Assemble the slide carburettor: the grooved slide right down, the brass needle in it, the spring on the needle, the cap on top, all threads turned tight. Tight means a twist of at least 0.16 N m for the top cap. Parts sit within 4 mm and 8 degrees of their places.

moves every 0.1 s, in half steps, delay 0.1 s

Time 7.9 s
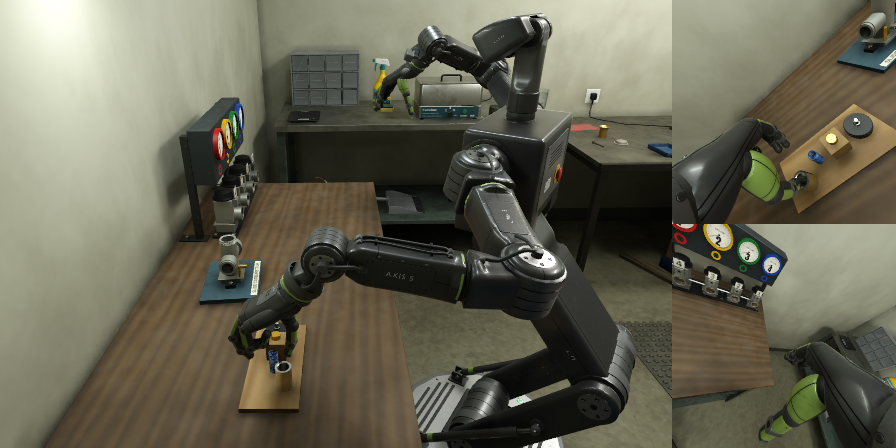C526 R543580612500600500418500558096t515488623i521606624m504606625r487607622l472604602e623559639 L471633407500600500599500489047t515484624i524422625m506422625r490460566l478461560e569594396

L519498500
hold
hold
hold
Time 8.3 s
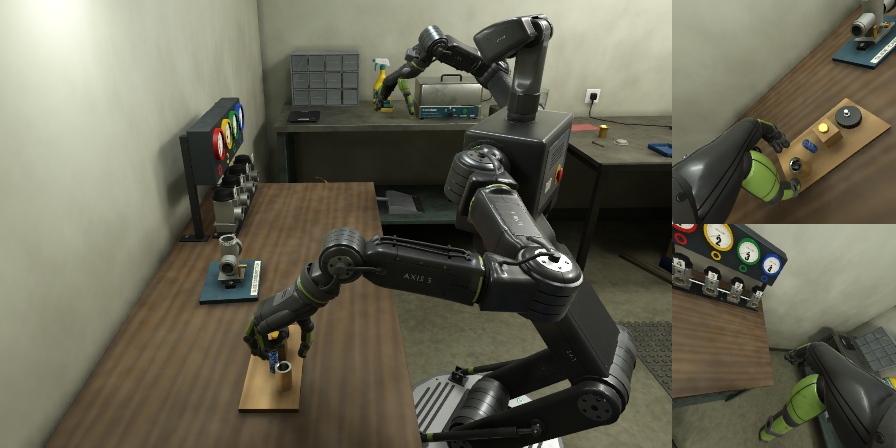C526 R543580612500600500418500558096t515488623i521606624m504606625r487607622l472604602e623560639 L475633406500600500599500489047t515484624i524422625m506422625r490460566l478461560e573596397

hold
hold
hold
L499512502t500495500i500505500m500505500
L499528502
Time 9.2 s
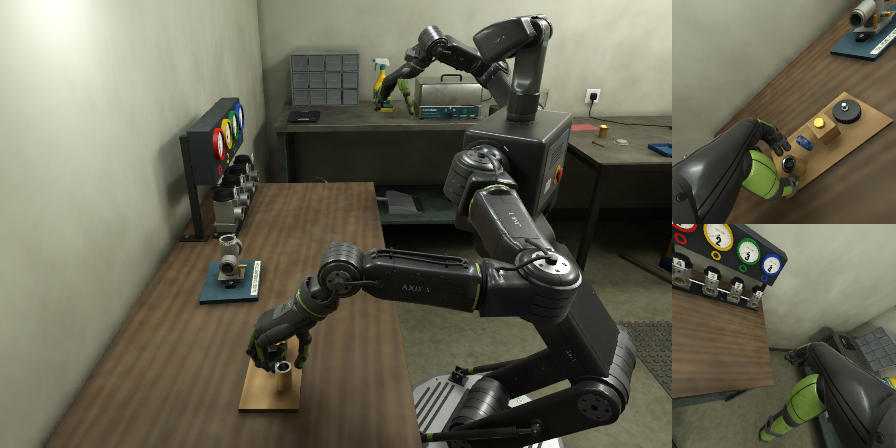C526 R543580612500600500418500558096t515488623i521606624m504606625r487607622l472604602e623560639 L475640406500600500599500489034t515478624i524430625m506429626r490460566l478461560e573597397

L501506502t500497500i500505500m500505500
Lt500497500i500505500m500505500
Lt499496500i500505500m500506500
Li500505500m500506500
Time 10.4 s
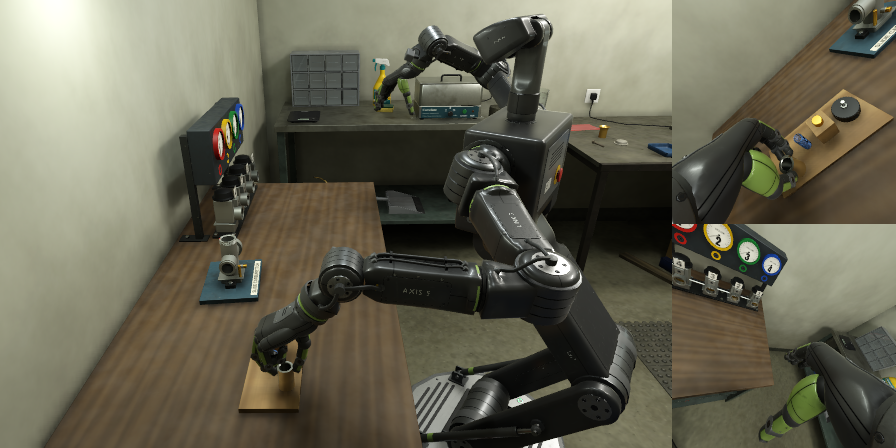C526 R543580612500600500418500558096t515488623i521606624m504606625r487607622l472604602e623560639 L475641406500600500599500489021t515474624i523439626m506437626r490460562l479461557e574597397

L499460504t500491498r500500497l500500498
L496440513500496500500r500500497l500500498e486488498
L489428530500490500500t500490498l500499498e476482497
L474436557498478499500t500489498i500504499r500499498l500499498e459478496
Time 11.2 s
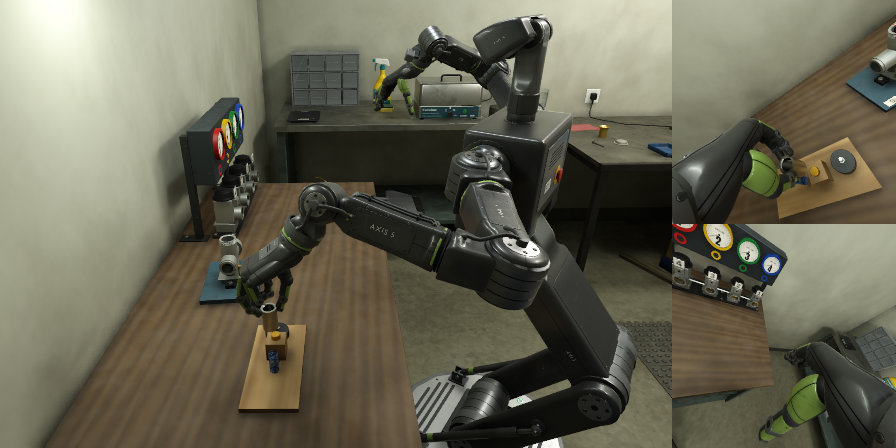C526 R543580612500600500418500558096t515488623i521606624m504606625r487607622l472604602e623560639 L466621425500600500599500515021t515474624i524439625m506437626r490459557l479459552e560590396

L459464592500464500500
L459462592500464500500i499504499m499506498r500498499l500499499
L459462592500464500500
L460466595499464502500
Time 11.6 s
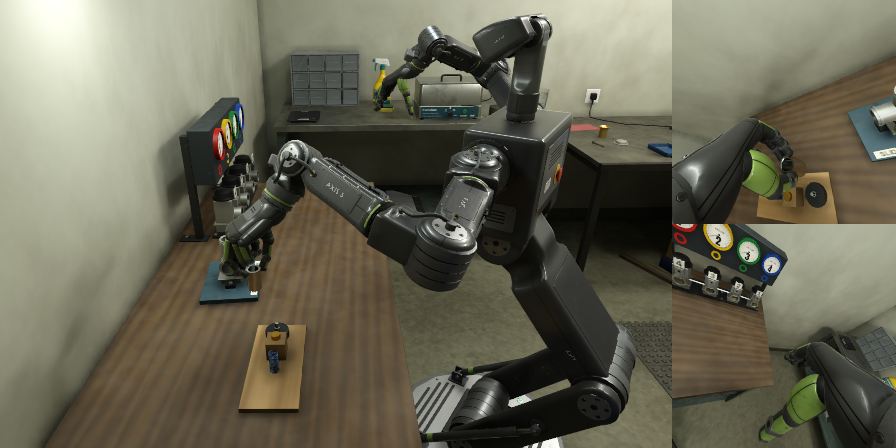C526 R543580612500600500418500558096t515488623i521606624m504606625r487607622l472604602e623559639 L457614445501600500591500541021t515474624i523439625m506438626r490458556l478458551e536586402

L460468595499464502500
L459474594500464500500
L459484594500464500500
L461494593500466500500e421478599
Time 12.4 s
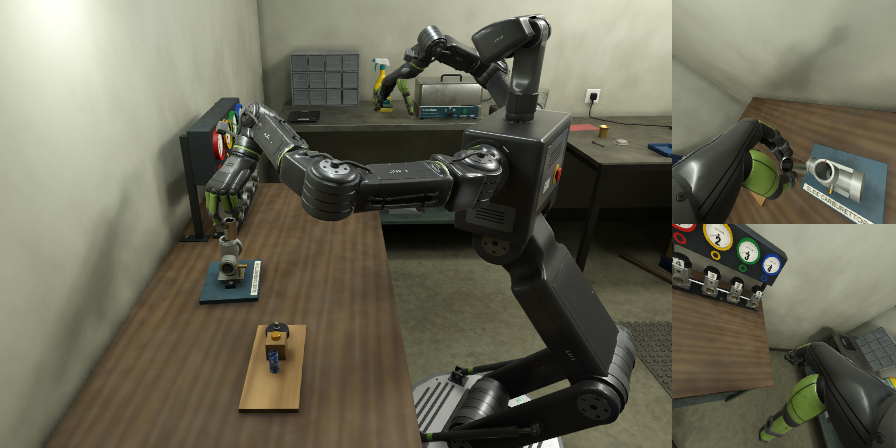C526 R543580613500600500418500558096t515488623i521606624m504606625r487607622l472604602e623559639 L439609485500600500558500581021t515474624i523439625m506437626r490457556l478458551e497576441

L484502539499486502500e482490553
L492500520499492502500
hold
hold
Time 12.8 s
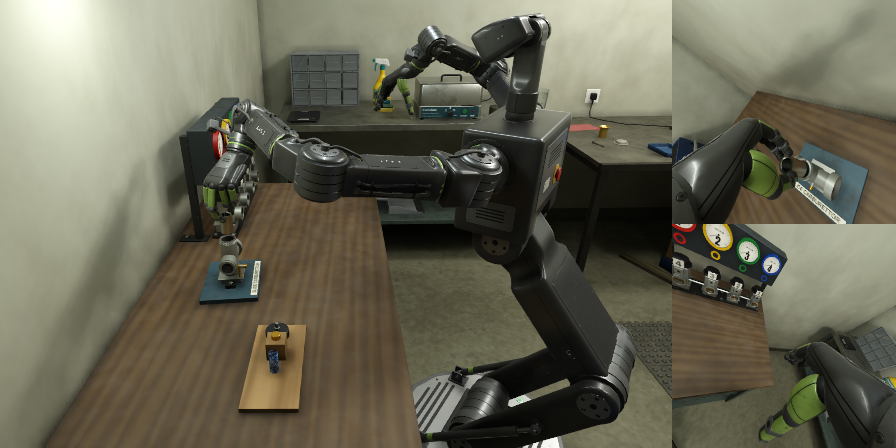C526 R543580613500600500418500558096t515488623i521606624m504606625r487607622l472604602e623559639 L436609492500600499550501587021t515474624i523439625m506437626r490457556l478458551e492573452

hold
hold
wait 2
L504498499
hold
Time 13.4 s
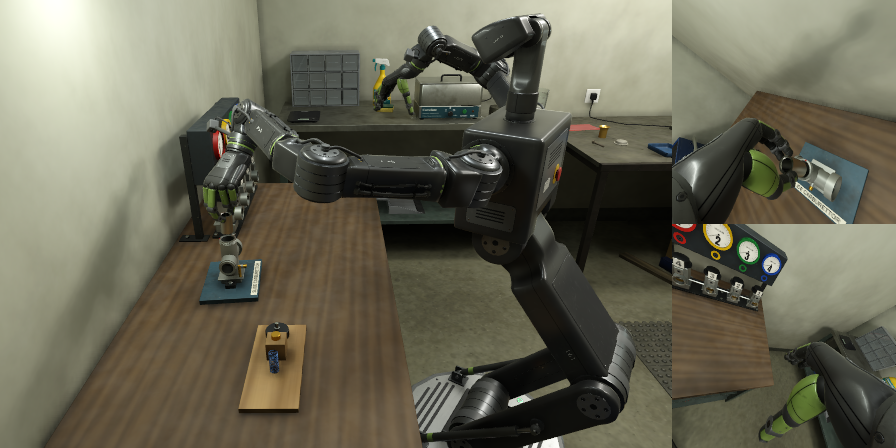C526 R543580613500600500418500558096t515488623i521606624m504606625r487607622l472604602e623559639 L436609492500600500550500586021t515474624i523439625m506437626r490457556l478458551e492573452

hold
hold
L502500499
L501502496
L502506494500498500500
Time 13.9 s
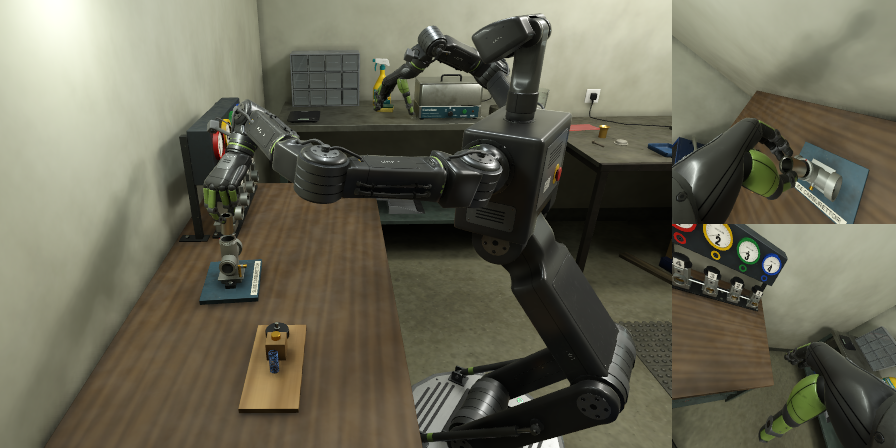C526 R543580613500600500418500558096t515488623i521606624m504606625r487607622l472604602e623559639 L436610492500600500550500586021t515474624i523439625m506437626r490457556l478458551e493573452

L502508494e503494497
L503508497e502490499
L502506499e503494497
L502506501e499498502
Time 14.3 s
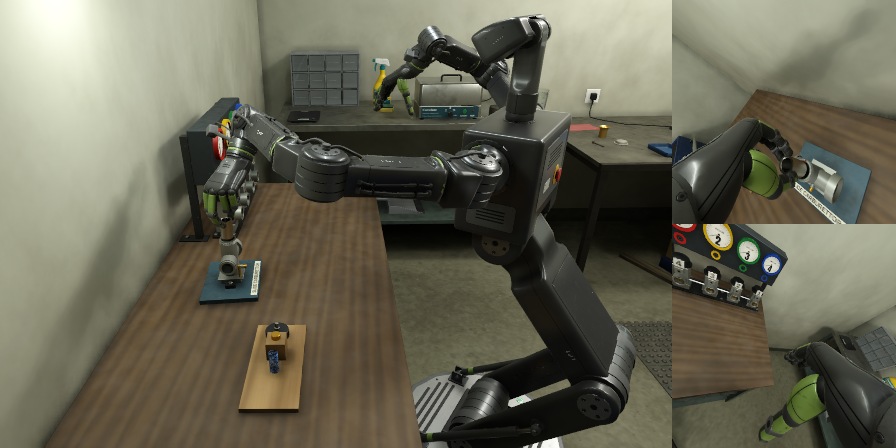C526 R543580613500600500418500558096t515488623i521606624m504606625r487607622l472604602e623559639 L436613491500600500550500587021t515474624i523439625m506437626r490457556l478458551e493572451

L502506501t499490498e502496499
L504508499e502492499
L504508499e499496502
L502508499e499498502
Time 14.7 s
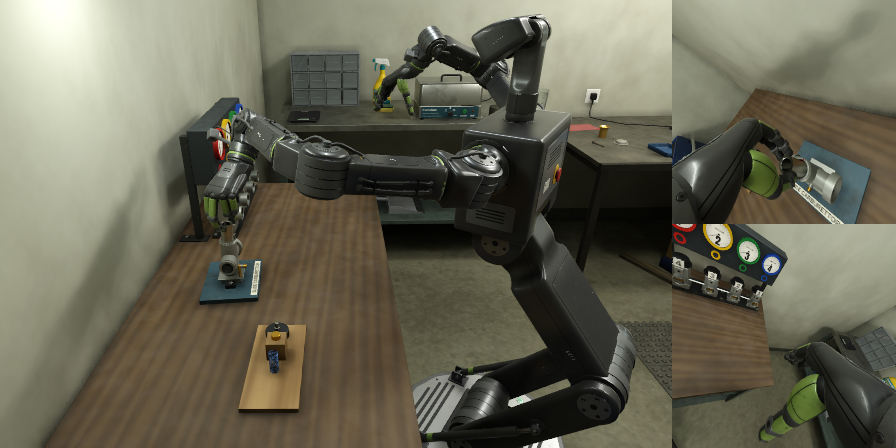C526 R543580613500600500418500558096t515488623i521606624m504606625r487607622l472604602e623560639 L436614491500600500550500587021t514474624i523439625m506437626r490457556l478458551e493571451

L502510499e500502500
L502508501
L502508501
L502508501
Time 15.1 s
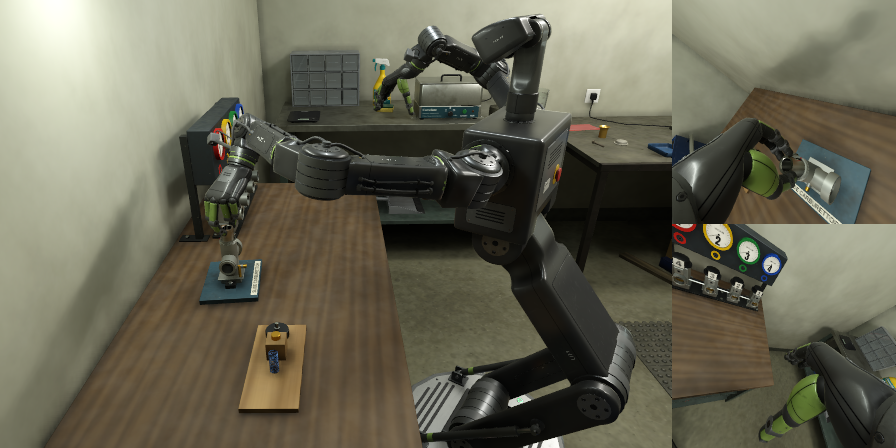C526 R543580613500600500418500558096t515488623i521606624m504606625r487607622l472604602e623559639 L436617491500600500550500587021t514474624i523439625m506437626r490457556l478458551e493571451

L504508499
L504508499
L502508499
L502508499
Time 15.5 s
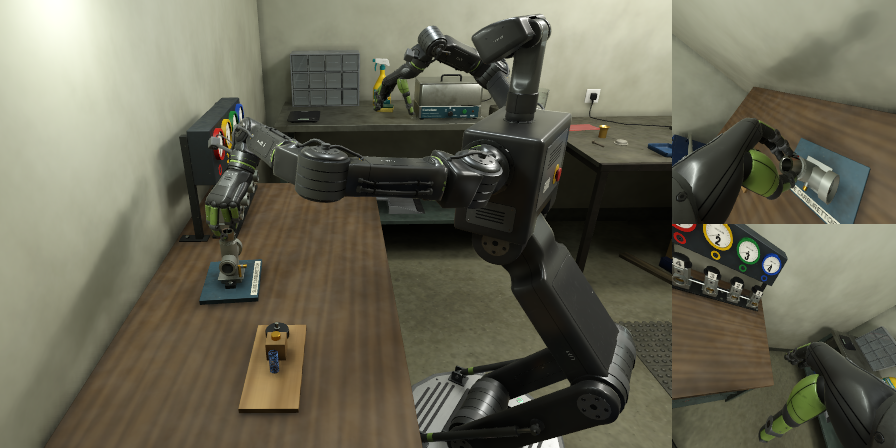C526 R543580613500600500418500558096t515488623i521606624m504606625r487607622l472604602e623559639 L436620491500600500550500587021t514474624i523439625m506437626r490457556l478458551e493573451

L502510499
L502510499
L503508497
L502496499
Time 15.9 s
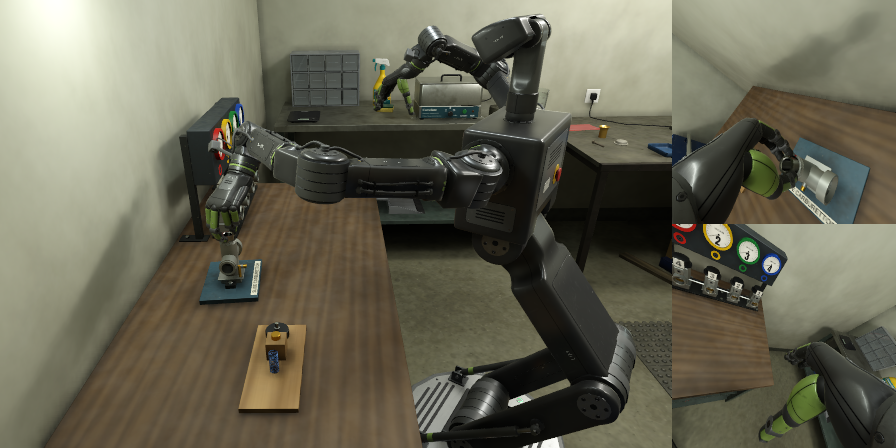C526 R543580613500600500418500558096t515488623i521606624m504606625r487607622l472604602e623559639 L436621491500600500549501587021t515475624i523439625m506438625r490457556l478458551e493573451

hold
hold
hold
hold
hold
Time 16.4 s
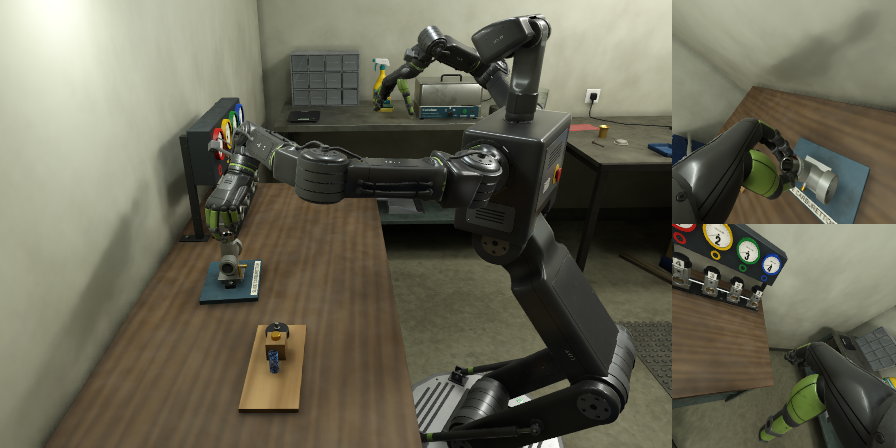C526 R543580613500600500418500558096t515488623i521606624m504606625r487607622l472604602e623559639 L436621491500600500549500587021t515474624i523439625m506438626r490457556l478458551e493573451

L505496497t500494499i500502500m500503499
Lt500499500i500501500m500501500
Lt500502500i500498500m500498500
L502490499t499504500i500496500m500496500
L506464495502502501500t499508500i500488500m500488500r500501502l500501501
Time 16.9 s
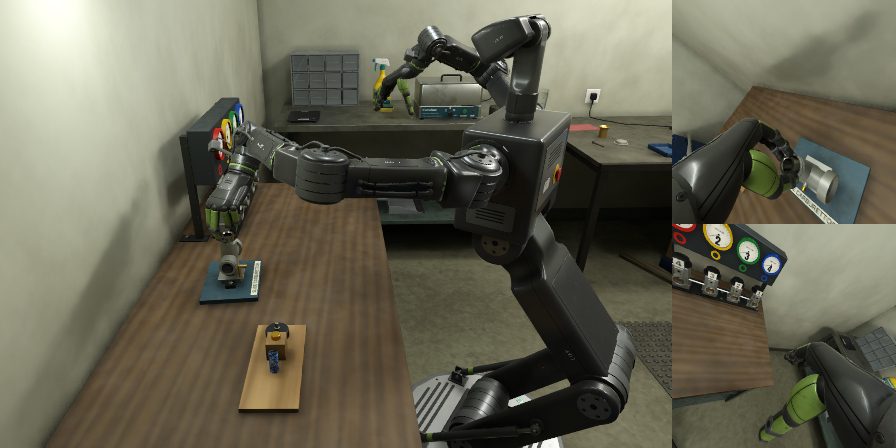C526 R543580613500600500418500558096t515488623i521606624m504606625r487607622l472604602e623559639 L436621491500600500549500587023t515476625i524438626m506437626r490457556l478458551e493573450

L510442488502506501500t500506500m500490500r500500504l500502504
L522460461500518500500t500501500r500501503l501503504
L537492434500530500500i500498500r500502506l501501505
L546512420501534498500
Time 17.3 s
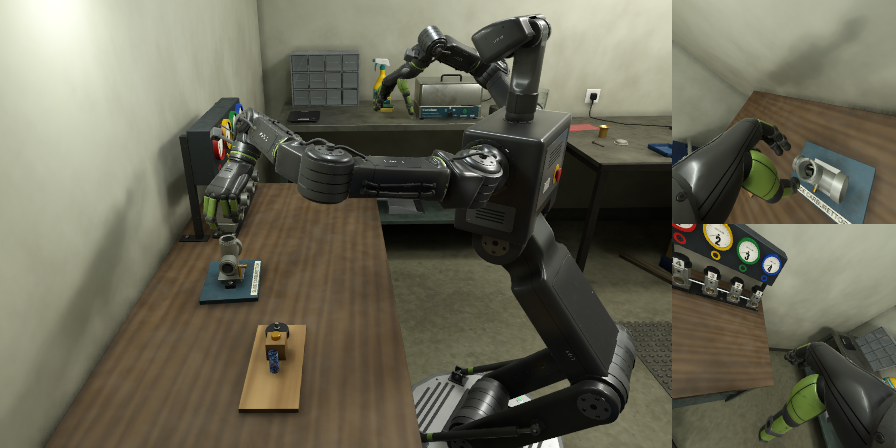C526 R543580613500600500418500558096t515488623i521606624m504606625r487607622l472604602e623559639 L438613487500600500555500583041t515482625i524427626m506426626r490458559l478460554e496572444

L547518416501536498500t500499500r500501505l500500503
L546520418500538500500t500499500r500500502
L546520420500538500500r500500502l500500502
L547518420501538498500
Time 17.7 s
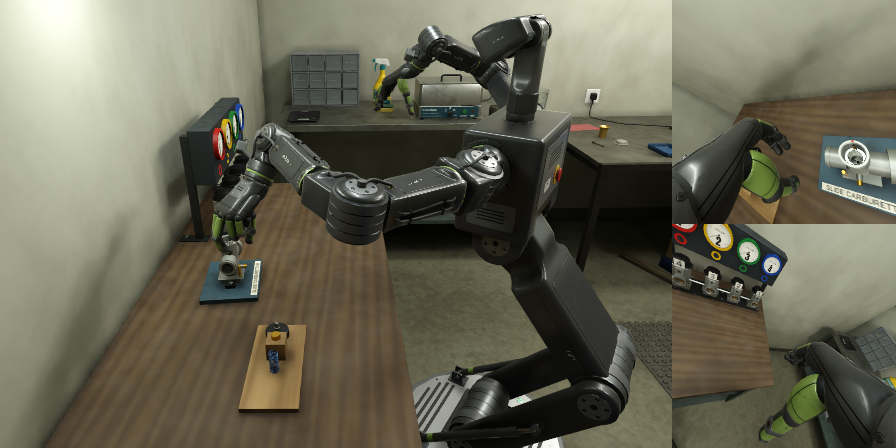C526 R543580612500600500418500558096t515488623i521606624m504606625r487607622l472604602e623559639 L448617468500600500576500565039t515480625i524427626m506426626r490460565l478461558e509580421

L547518420501536498500
L546518418500536500500e602560441
L546520418500538500500
L547524422500538500500
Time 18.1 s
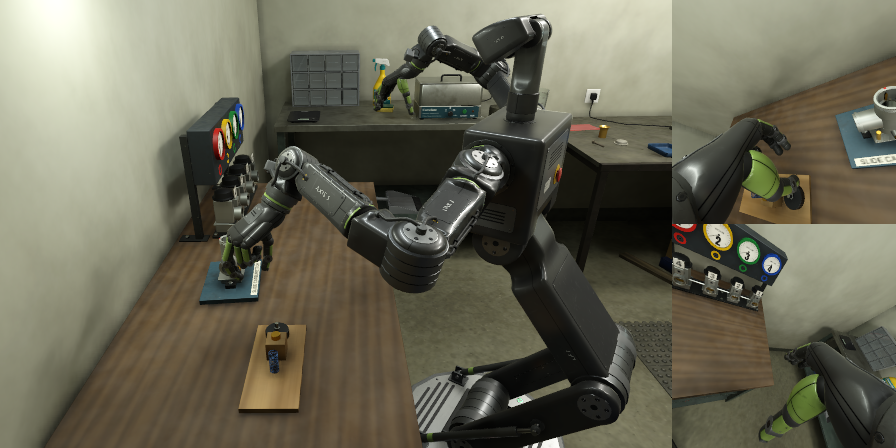C526 R543580612500600500418500558096t515488623i521606624m504606625r487607622l472604602e623560639 L457621450500600500591500541039t515480625i524427626m506426626r490460566l478461559e531591405

L547526422500536500500
L540528433500534500500e592542486
L532528443500530500500e573536495
L524524457500522500500e552524499
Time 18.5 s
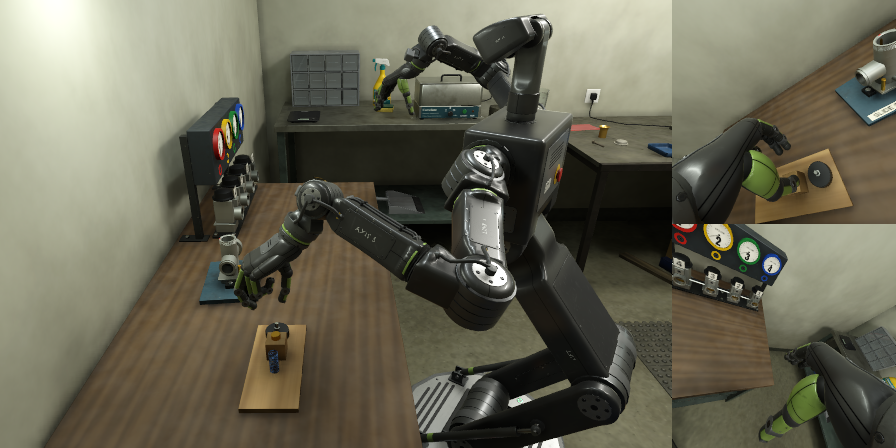C526 R543580612500600500418500558096t515488623i521606624m504606625r487607622l472604602e623559639 L467629432500600501599500512039t515480625i524427626m506426626r490460566l478461559e557604399

L518518470500514500500
L510508486500508500500
hold
hold
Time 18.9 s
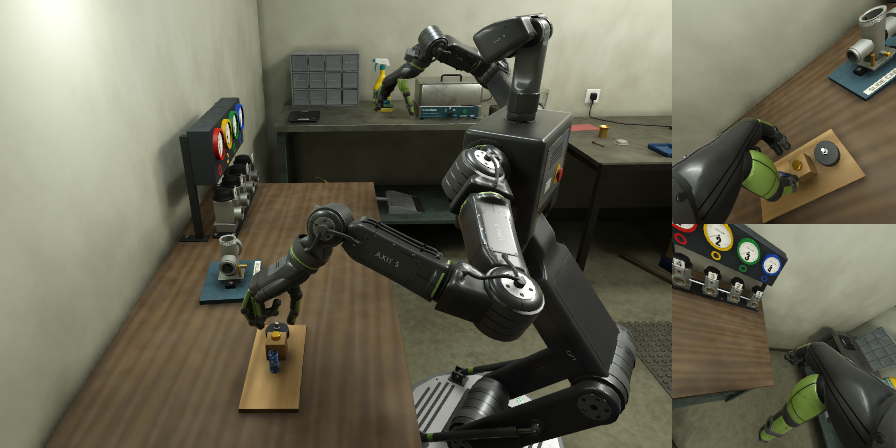C526 R543580612500600500418500558096t515488623i521606624m504606625r487607622l472604602e623559639 L470632426500600501600500502039t515480625i524427626m506426626r490460566l478461559e562606399

hold
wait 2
L499498504
hold
hold
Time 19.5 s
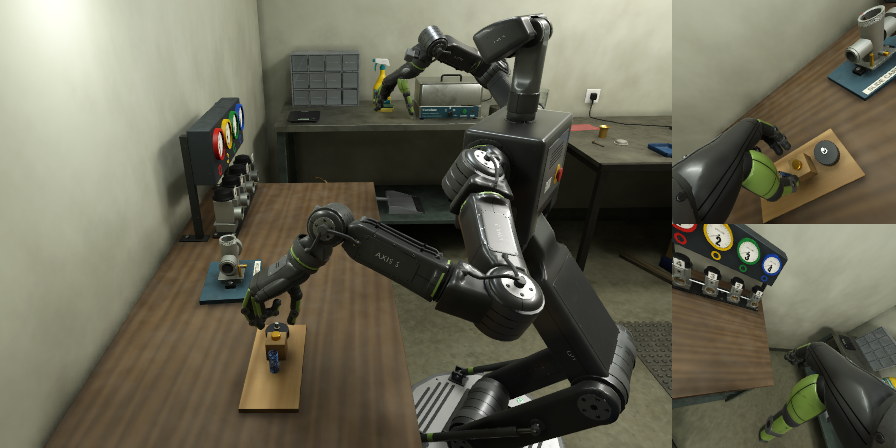C526 R543580612500600500418500558096t515488623i521606624m504606625r487607622l472604602e623559639 L470632426500600501600500502039t515480625i524427626m506426626r490460566l478461559e562606399

hold
L501510502t500494500i500506500m501506500
L499524502
L499526502t500494500i500506500m500506500
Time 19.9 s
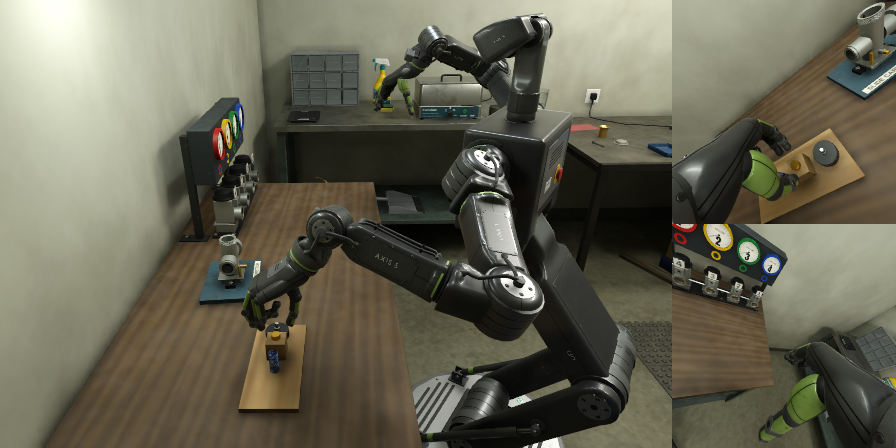C526 R543580612500600500418500558096t515488623i521606624m504606625r487607622l472604602e623559639 L470634426500600501600500502032t515477625i524430626m506429626r490460566l478461559e562606399

L500524500t500495500i500506500m500507499
L500516500t500495500i500506500m500507500
L501510502t500495500i500506500m500506500
L501504502t500495500i500506500m500506500
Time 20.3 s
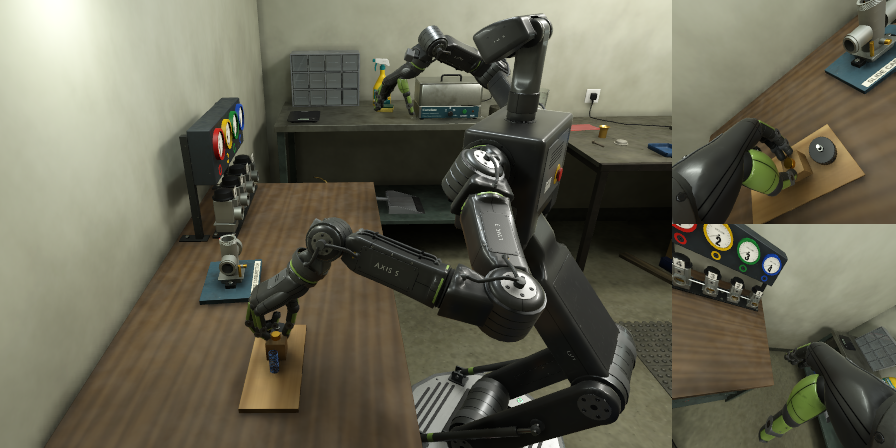C526 R543580612500600500418500558096t515488623i521606624m504606625r487607622l472604602e623559639 L470639426500600501600500502016t515470625i524438626m506438626r490460566l478461559e563606399

Lt500495500i500506500m500506500
Lt500500499i500507499m500501499
Lt500500499
Lt500493498i499502499m500504498
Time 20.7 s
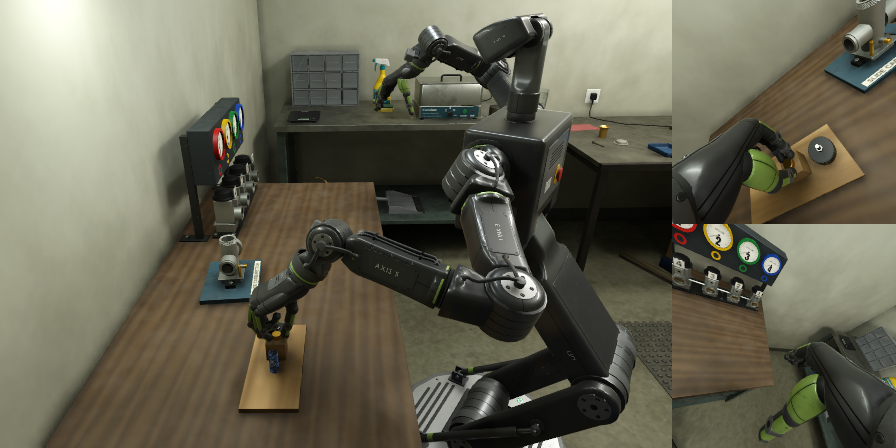C526 R543580612500600500418500558096t515488623i521606624m504606625r487607622l472604602e623559639 L470639426500600501600500502012t515469625i524444626m506441626r490460566l478461559e563607399

Lt501487497i499502499m500506498r500500497l501500498
Lt501489498m500505499
Lr500500497l501500497
Li499504499m499506498r500500497
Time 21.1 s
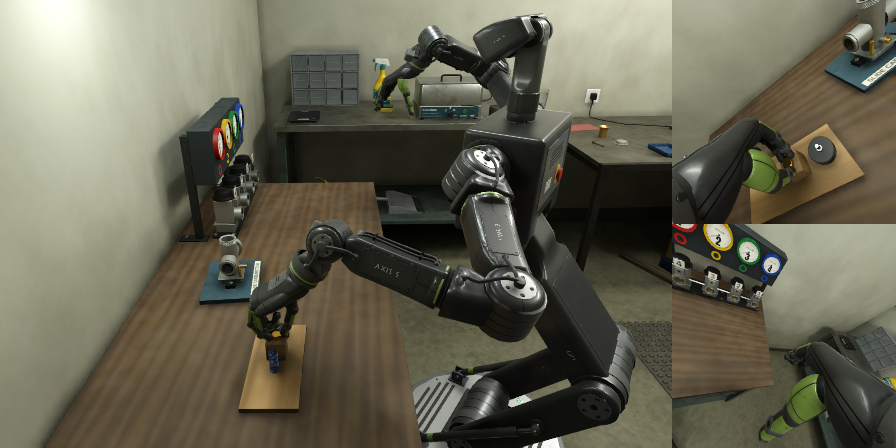C526 R543580612500600500418500558096t515488623i521606624m504606625r487607622l472604602e623559639 L470639426500600501600500502010t516467625i524443626m507441626r490460564l479461557e563607399

Lr500500497l500500498
L502496501r500500497l500500498
L502480501r500500497l500499498e496502501
L501460502l500499498e487498500
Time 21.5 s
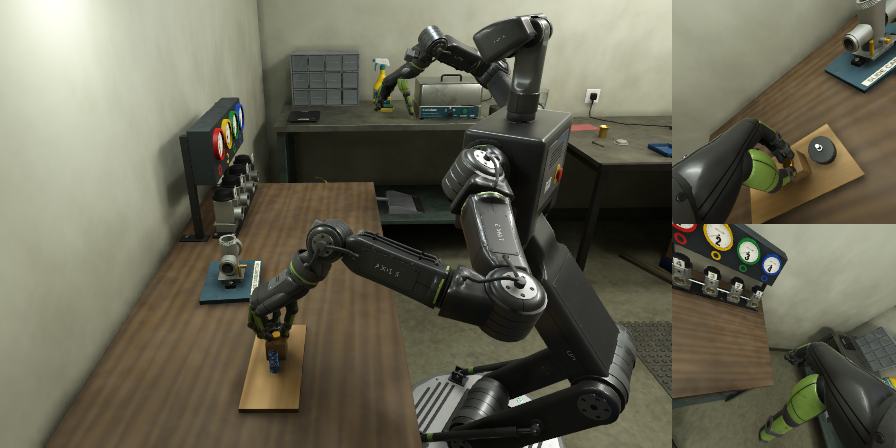C526 R543580612500600500418500558096t515488623i521606624m504606625r487607622l472604602e623559639 L470639426500600501600500502010t516467625i524444626m506441626r490460560l479460555e563607399

L498438506t500490497i499504498r500499498l500499498e480490498
L495424511l500499498e467480498
L483420535m500506497r500499498e443472501
L468424563l500499499e423468506
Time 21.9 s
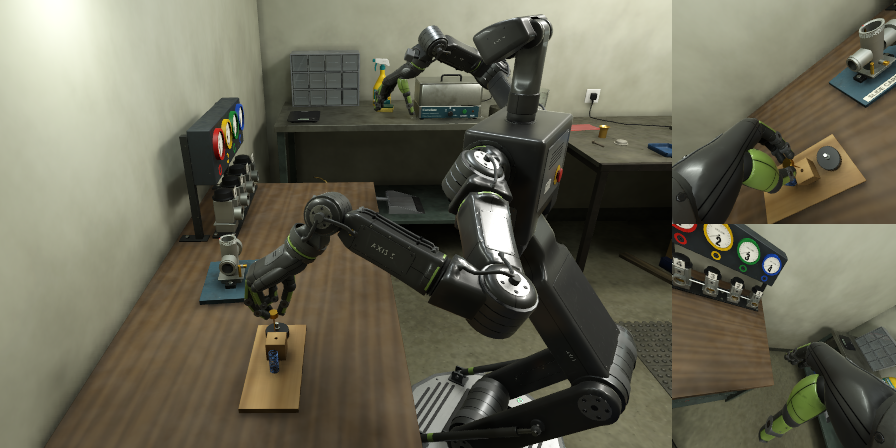C526 R543580612500600500418500558096t515488623i521606624m504606625r487607622l472604602e623560639 L469625428500600501600500502009t516467625i524444625m506441626r490459558l478459552e559605398

L457438585t500490497m500507497r499499499e408462514
L451454598t500489497
L450462602r500498499
L450464602
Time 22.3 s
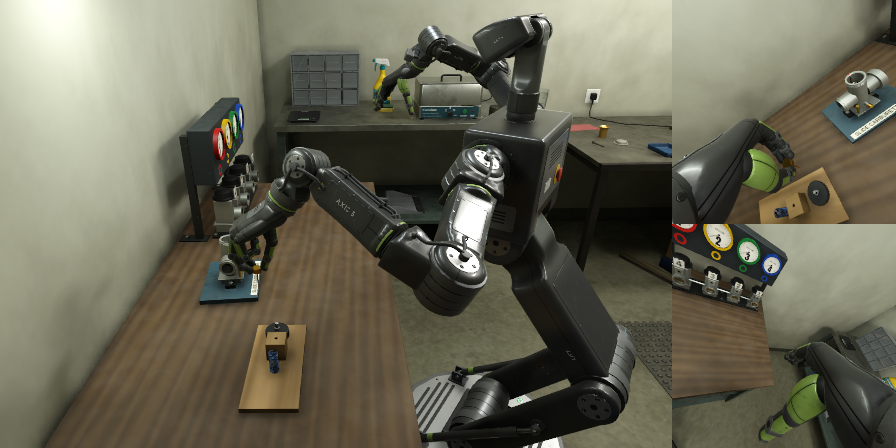C526 R543580612500600500418500558096t515488623i521606624m504606625r487607622l472604602e623559639 L459613447500600501600500502009t516467625i524444625m506441626r490458556l478458551e540596401

L450468600r500499499
L450476602
L450488602
L452498600
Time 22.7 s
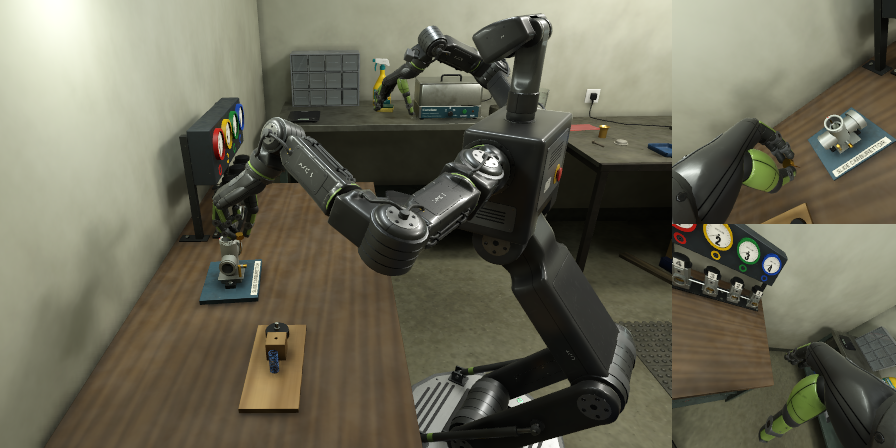C526 R543580612500600500418500558096t515488623i521606624m504606625r487607622l472604602e623559639 L448607469500600501600500502009t516467625i524444625m506441626r490457556l478458551e520585411

L458504590
L464506575
L474502557499500502500
L484500539e477482533
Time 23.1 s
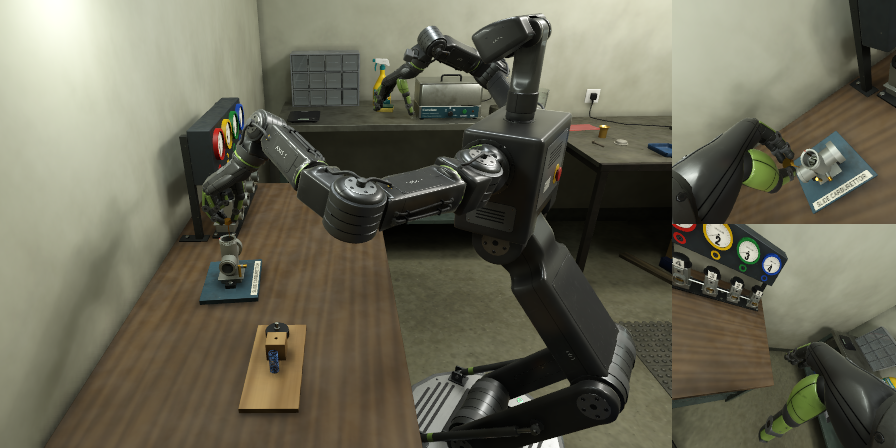C526 R543580613500600500418500558096t515488623i521606624m504606625r487607622l472604602e623559639 L438609488501600500600499502009t516467625i524444625m506441626r490457556l478458551e506578425

L494500519
L500496506
hold
hold
hold
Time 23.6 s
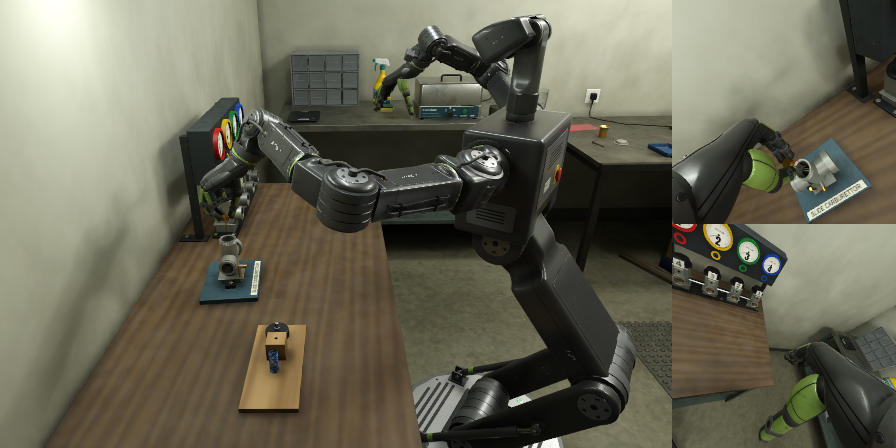C526 R543580612500600500418500558096t515488623i521606624m504606625r487607622l472604602e623559639 L436609492500600500600500502009t516467625i524444625m506441626r490457556l478458551e503576429

hold
hold
L505496497
hold
hold
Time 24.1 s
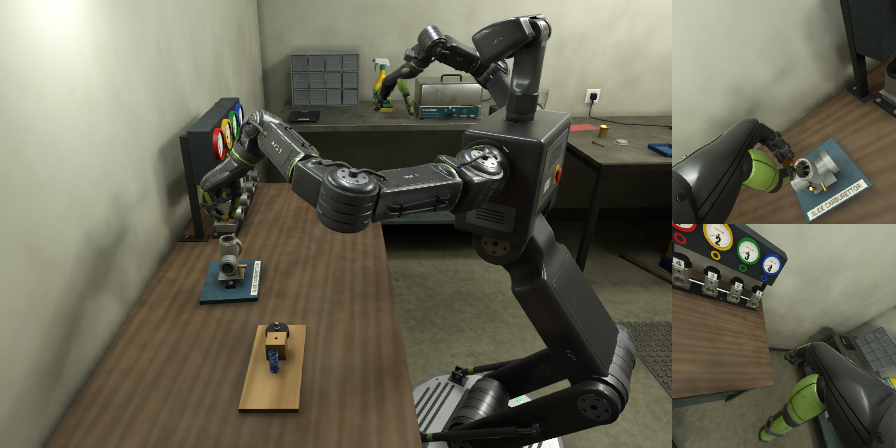C526 R543580613500600500418500558096t515488623i521606624m504606625r487607622l472604602e623560639 L437609492500600500600500502009t516467625i524444625m506441626r490457556l478458551e503576429

hold
L500502500
L500506500t499489497
L502512501
L502518499
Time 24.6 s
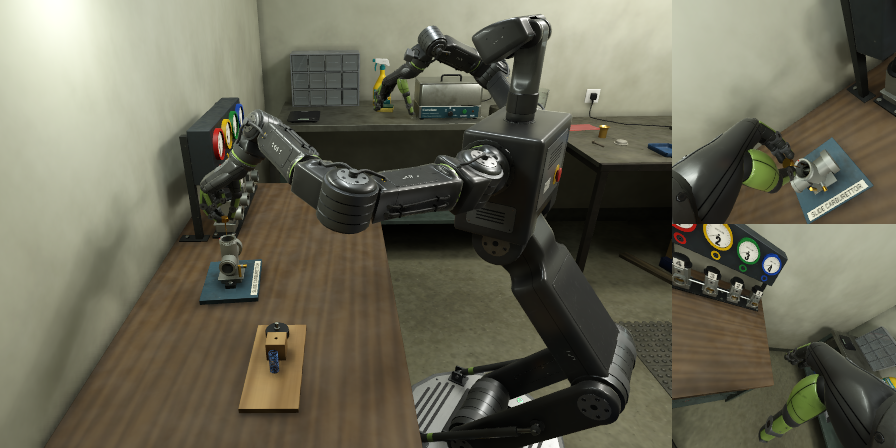C526 R543580613500600500418500558096t515488623i521606624m504606625r487607622l472604602e623560639 L436610492500600500600500502009t515467625i524444625m506441626r490457556l478458551e503576429

L502524499
L504526501
L504524501
L502520501
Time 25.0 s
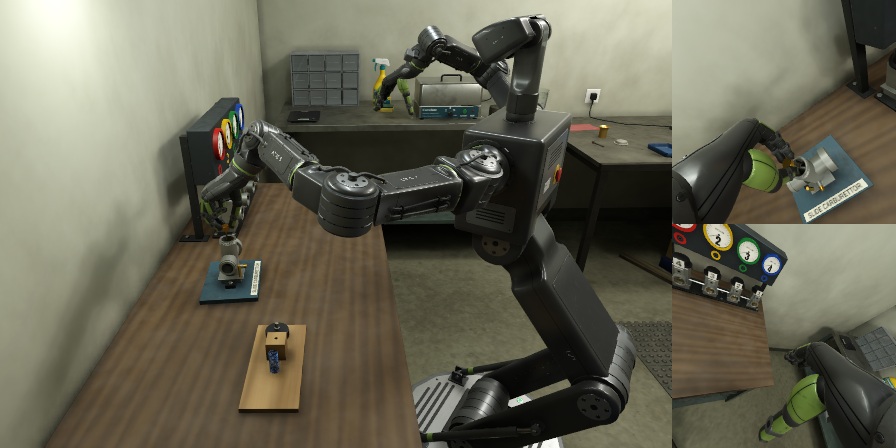C526 R543580612500600500418500558096t515488623i521606624m504606625r487607622l472604602e623560639 L436616492500600500600500502009t515467625i524444625m506441626r490457556l478458551e504578428

L502516501
L504510499
L504506499
L502502501
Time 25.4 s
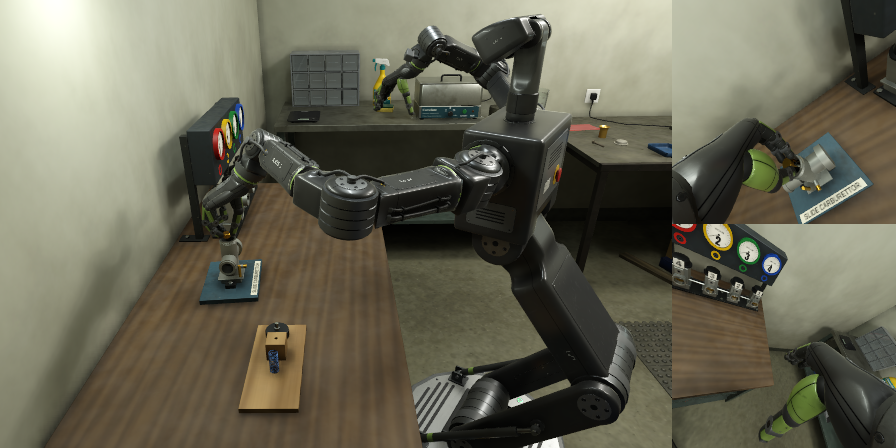C526 R543580612500600500418500558096t515488623i521606624m504606625r487607622l472604602e623560639 L436620492500600500600500502009t515467625i524444625m506441626r490457556l478458551e504579428

hold
hold
hold
Lt500494498i500502499m500504498
Lt501500500i500501500m500501500
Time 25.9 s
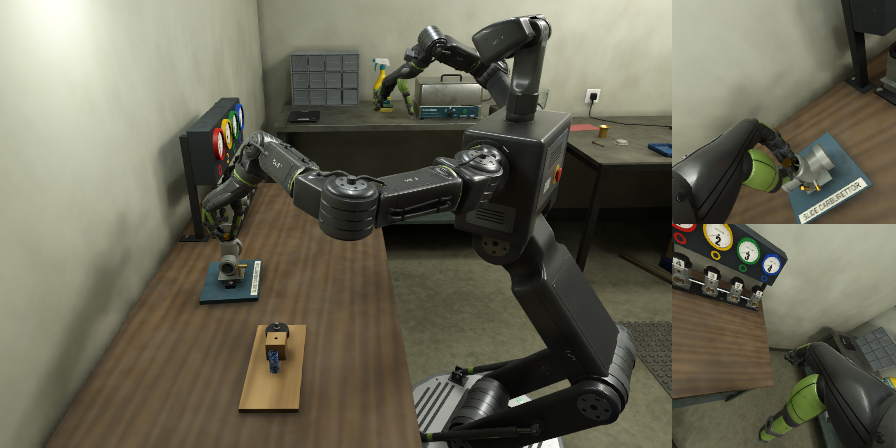C526 R543580612500600500418500558096t515488623i521606624m504606625r487607622l472604602e623560639 L436620492500600500600500502009t515467625i524444625m506441626r490457556l478458551e504579428

Lt500502500i500498500m500498500
L504490499t500504500i500495500m500496500
L506462495t500509500i501488500m500489500r500501502l500501501
L509442484t500511499i500485500m500487499r500503503l500500503
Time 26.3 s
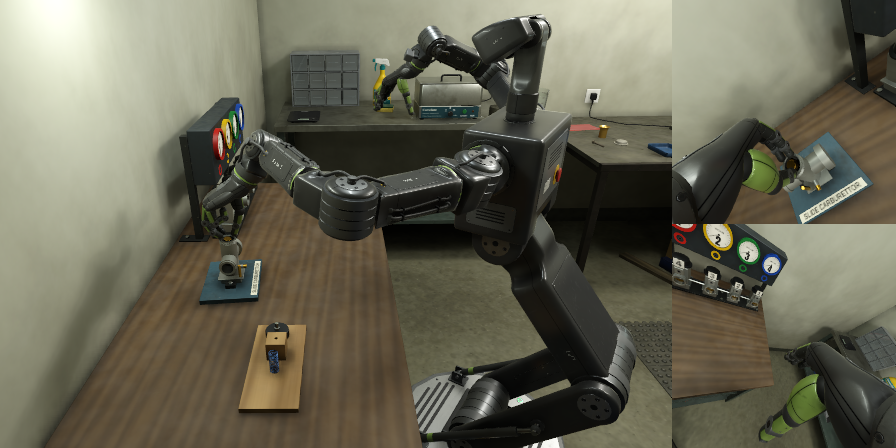C526 R543580612500600500418500558096t515488623i521606624m504606625r487607622l472604602e623560639 L436619491500600500600500502016t515470625i524440625m506438626r490457556l478458551e504579428

L526462449500498500500m500491499r500502506l500501504
L544498411500496500500t500504499i499495500r500501504
L551518390500496500500t500501500l501503504
L554524387r500500502l501502503
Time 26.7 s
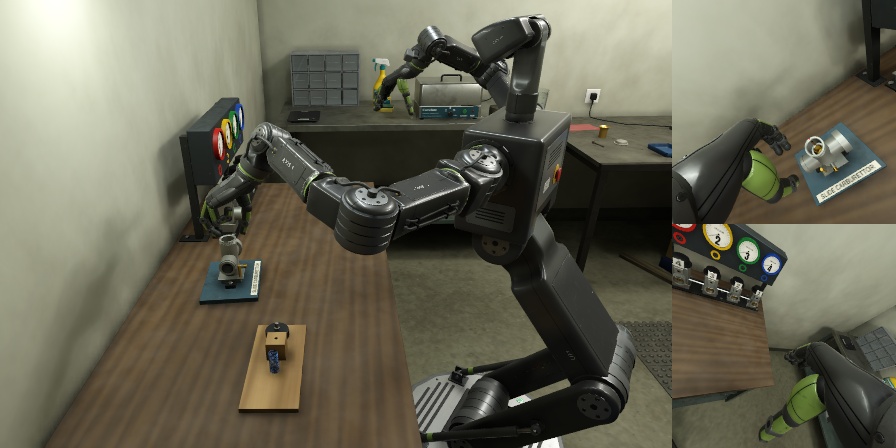C526 R543580612500600500418500558096t515488623i521606624m504606625r487607622l472604602e623560639 L444615474500600500600500504038t515480624i524427625m506427625r490460561l478460556e515583415

L553526389501498498500r500500502l501501503
L552526391501496498500r500500502e594544445
L552526391500496500500r500500502e595546456
L553528389500496500500r500500502l500500501e602544462
